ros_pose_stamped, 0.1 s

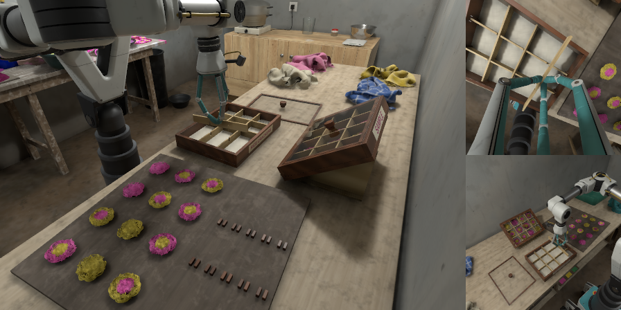R 410 113 93, 8 0 -100, 4 -100 0, 0, tips 0 -8 199, 3 4 199, -5 4 199. Base. Camera 879 -474 472, -48 68 -56, 82 57 -1
pose: {position: {x: 0.4098, y: 0.1131, z: 0.0932}, orientation: {x: -0.999, y: -0.022, z: -0.040, w: 0.001}}
gripper: {position: 0.0000}
thumb: {thumb_x: 0.0000, thumb_y: -0.0078, thumb_z: 0.1988}
index: {index_x: 0.0033, index_y: 0.0036, index_z: 0.1989}
middle: {middle_x: -0.0045, middle_y: 0.0036, middle_z: 0.1993}
base: {forward: 0.0000, left: 0.0000, turn_left: 0.000}

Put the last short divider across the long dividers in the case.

pose: {position: {x: 0.4098, y: 0.1133, z: 0.0894}, orientation: {x: -0.999, y: -0.024, z: -0.040, w: 0.001}}
gripper: {position: 0.0204}
thumb: {thumb_x: 0.0000, thumb_y: 0.0109, thumb_z: 0.1913}
index: {index_x: -0.0168, index_y: -0.0096, index_z: 0.1878}
middle: {middle_x: 0.0171, middle_y: -0.0102, middle_z: 0.1881}
